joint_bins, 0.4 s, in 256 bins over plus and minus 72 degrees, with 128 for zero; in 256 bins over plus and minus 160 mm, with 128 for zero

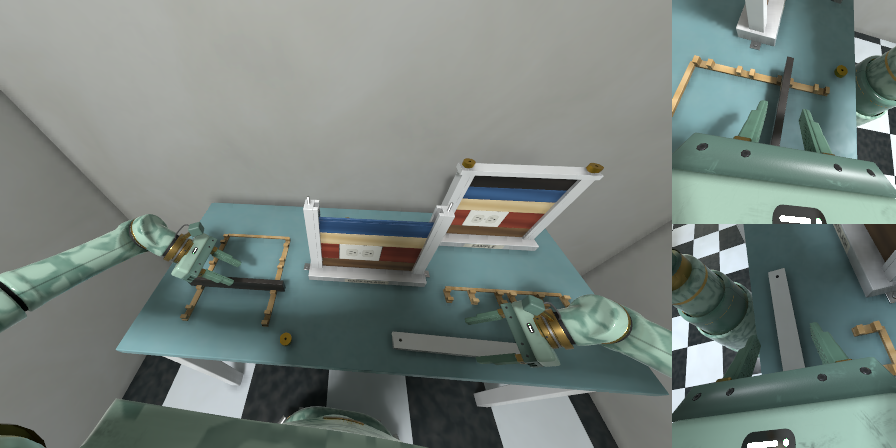R joints 18 74 -47 104 -80 61 -109, 327 -290 76, -2 71 -71, 100 3 0, 70. L joints 30 65 -44 87 -86 77 -112, 417 323 93, 4 -71 -70, -100 -5 0, 45. Torso joints 349. Base. Camera 141 9 624, 67 8 -74, 12 -99 0

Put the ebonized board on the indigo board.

128 128 128 128 128 128 128 163 128 126 127 125 128 128 126 98 128 128 128 128
